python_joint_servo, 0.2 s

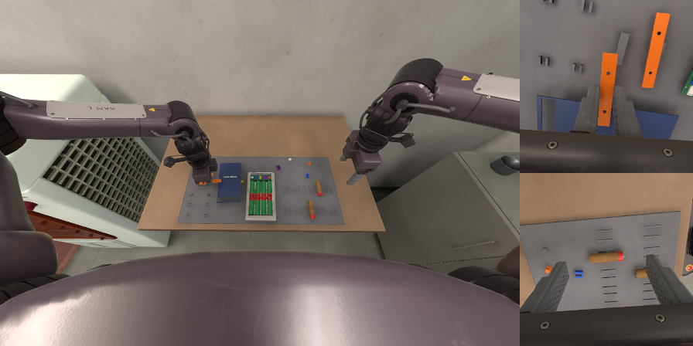R joints 119 60 -123 116 -78 10 53, 426 -280 158, 0 0 -100, -100 1 0, 80. L joints 101 41 -121 107 -65 1 71, 444 189 57, 0 0 -100, 99 13 0, 13. Torso joints 807. Base. Head 0 58. Camera 124 0 624, 53 0 -85, 0 -100 0
right.servo_j([2.079, 1.046, -2.139, 2.020, -1.356, 0.166, 0.930])
right.gripper.move(0.080)
left.servo_j([1.759, 0.715, -2.111, 1.865, -1.137, 0.017, 1.241])
left.gripper.move(0.013)
torso.move(0.807)
base.move(0.000, 0.000, 0.000)
head.move(-0.001, 1.012)

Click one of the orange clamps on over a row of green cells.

right.servo_j([2.077, 1.047, -2.140, 2.023, -1.354, 0.164, 0.932])
left.servo_j([1.736, 0.587, -2.075, 1.853, -1.141, 0.019, 1.324])
left.gripper.move(0.009)
